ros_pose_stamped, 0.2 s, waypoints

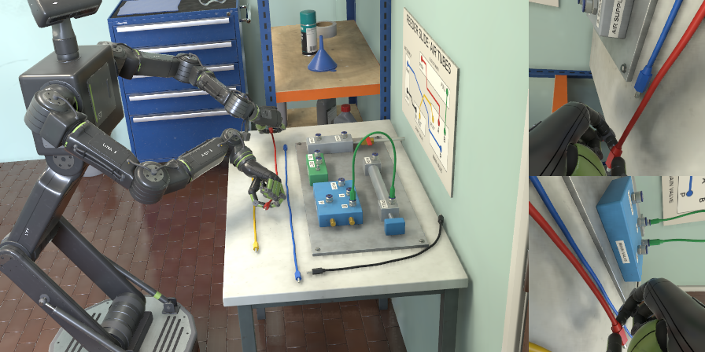R 582 -138 856, 5 -65 -76, 100 -1 7, 2, tips 19 34 106, 19 57 107, 7 45 63, -10 43 56, -22 42 51. L 513 403 851, -12 66 -74, -98 -19 -1, 1, tips 18 -35 106, 18 -57 108, 7 -45 62, -10 -43 56, -22 -42 51. Base. Camera 898 -1755 1802, -17 87 -46, 99 15 -8
right_pose: {position: {x: 0.5823, y: -0.1380, z: 0.8558}, orientation: {x: 0.677, y: 0.649, z: -0.222, w: 0.268}}
right_gripper: {position: 0.0016}
right_thumb: {thumb_x: 0.0186, thumb_y: 0.0343, thumb_z: 0.1060}
right_index: {index_x: 0.0186, index_y: 0.0569, index_z: 0.1074}
right_middle: {middle_x: 0.0066, middle_y: 0.0449, middle_z: 0.0625}
right_ring: {ring_x: -0.0103, ring_y: 0.0427, ring_z: 0.0563}
right_little: {little_x: -0.0217, little_y: 0.0418, little_z: 0.0508}
left_pose: {position: {x: 0.5131, y: 0.4029, z: 0.8506}, orientation: {x: -0.722, y: 0.593, z: 0.275, w: 0.229}}
left_gripper: {position: 0.0010}
left_thumb: {thumb_x: 0.0179, thumb_y: -0.0349, thumb_z: 0.1060}
left_index: {index_x: 0.0185, index_y: -0.0572, index_z: 0.1080}
left_middle: {middle_x: 0.0067, middle_y: -0.0446, middle_z: 0.0625}
left_ring: {ring_x: -0.0098, ring_y: -0.0426, ring_z: 0.0561}
left_little: {little_x: -0.0221, little_y: -0.0418, little_z: 0.0514}
base: {forward: 0.0000, left: 0.0000, turn_left: 0.000}

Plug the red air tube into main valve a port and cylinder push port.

right_pose: {position: {x: 0.5825, y: -0.1347, z: 0.8732}, orientation: {x: 0.746, y: 0.607, z: -0.146, w: 0.230}}
right_gripper: {position: 0.0000}
right_thumb: {thumb_x: 0.0195, thumb_y: 0.0493, thumb_z: 0.0979}
right_index: {index_x: 0.0225, index_y: 0.0415, index_z: 0.0972}
right_middle: {middle_x: 0.0066, middle_y: 0.0449, middle_z: 0.0624}
right_ring: {ring_x: -0.0106, ring_y: 0.0421, ring_z: 0.0561}
right_little: {little_x: -0.0212, little_y: 0.0419, little_z: 0.0506}
left_pose: {position: {x: 0.5219, y: 0.3935, z: 0.8674}, orientation: {x: -0.769, y: 0.578, z: 0.196, w: 0.191}}
left_gripper: {position: 0.0000}
left_thumb: {thumb_x: 0.0195, thumb_y: -0.0518, thumb_z: 0.0962}
left_index: {index_x: 0.0224, index_y: -0.0393, index_z: 0.0958}
left_middle: {middle_x: 0.0067, middle_y: -0.0446, middle_z: 0.0624}
left_ring: {ring_x: -0.0099, ring_y: -0.0426, ring_z: 0.0558}
left_little: {little_x: -0.0218, little_y: -0.0418, little_z: 0.0515}
base: {forward: 0.0002, left: -0.0001, turn_left: 0.000}
